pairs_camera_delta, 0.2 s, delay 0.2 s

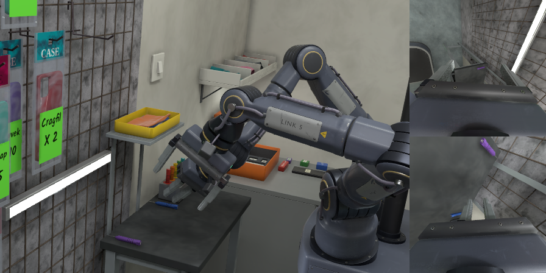R -92 164 1560, -73 54 41, -68 -55 -49, 24. L -49 101 1151, -54 72 44, -77 -63 11, 110. Base. Camera 713, 10 -95 -28

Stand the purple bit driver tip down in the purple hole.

R: position x=-15 y=+19 z=-32 rotation rx=+11.9 ry=-9.1 rz=-6.4 | L: position x=+0 y=+0 z=+0 rotation rx=+0.0 ry=+0.0 rz=+0.1 | base forward=+0 left=+0 turn_left=+0.0
